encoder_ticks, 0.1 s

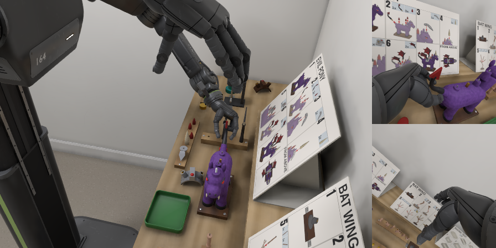R joints -14 134 31 114 105 -54 50, 490 -241 603, 0 0 -100, 100 0 0, 81, tips 13 -10 103, 18 89 104, 3 90 105, -11 90 102, -24 88 86. L joints 36 54 -78 83 3 9 116, 503 190 152, 3 -77 -63, -100 -3 -1, 16, tips 13 -20 104, 13 -60 105, 6 -37 62, -9 -34 55, -18 -33 50. Torso joints 882. Base. Camera 555 -587 796, -17 77 -62, 97 23 2
1885,3575,2398,3347,3247,1428,2612,81,13,-10,103,18,89,104,3,90,105,-11,90,102,-24,88,86,2459,2664,1161,2993,2079,2147,3367,16,13,-20,104,13,-60,105,6,-37,62,-9,-34,55,-18,-33,50,882,0,0,2048

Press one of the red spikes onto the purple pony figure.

1885,3575,2398,3348,3247,1428,2612,81,13,-10,103,18,89,104,3,90,105,-11,90,102,-24,88,86,2483,2704,1138,3018,2080,2154,3382,16,13,-20,104,13,-59,105,6,-37,62,-9,-34,55,-17,-33,50,882,0,0,2048
